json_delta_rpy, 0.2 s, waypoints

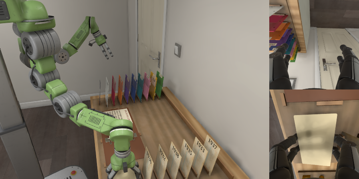R 211 -591 27, 0 0 -100, 94 -35 0, 75, tips 18 -48 147, 18 43 147, -18 44 147, -18 -44 147. L 585 222 288, 40 -14 -91, 34 94 0, 126, tips 18 79 144, 18 -79 144, -18 -79 144, -18 79 144. Base. Camera -48 -1060 719, 50 73 -46, 82 -57 -1

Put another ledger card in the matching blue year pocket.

{"right": {"position": {"x": -0.1, "y": 0.0, "z": 20.5}, "grip": 0.47, "thumb": {"thumb_x": 0.0, "thumb_y": 1.7, "thumb_z": 0.1}, "index": {"index_x": 0.0, "index_y": -4.1, "index_z": -0.1}, "middle": {"middle_x": 0.0, "middle_y": -3.7, "middle_z": 0.0}, "ring": {"ring_x": 0.0, "ring_y": 3.1, "ring_z": 0.0}}, "left": {"position": {"x": 0.0, "y": -0.1, "z": 0.0}, "rotation": {"roll": 0.0, "pitch": 0.4, "yaw": -0.2}, "thumb": {"thumb_x": 0.0, "thumb_y": -0.2, "thumb_z": -0.4}, "index": {"index_x": 0.0, "index_y": -0.5, "index_z": 0.0}, "middle": {"middle_x": 0.0, "middle_y": -0.5, "middle_z": 0.1}, "ring": {"ring_x": 0.0, "ring_y": 0.5, "ring_z": 0.1}}, "base": {"forward": 0.0, "left": -0.1, "turn_left": 0.0}}
